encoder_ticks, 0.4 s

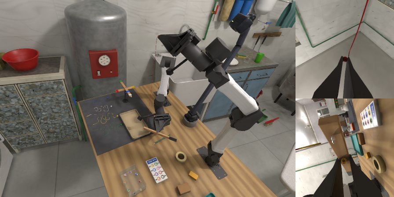R joints 53 9 150 -61 68 -91, 314 74 118, 26 96 -14, -8 -13 -99, 17. L joints 38 -6 62 3 76 3, 343 28 636, 51 -70 50, 77 63 9, 8. Camera 665 566 854, -37 -68 -64, -91 41 8
2651,2155,3754,1359,2824,1013,17,2475,1980,2756,2081,2911,2078,8

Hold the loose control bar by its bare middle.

2651,2155,3754,1359,2824,1013,7,2475,1980,2756,2081,2911,2078,5
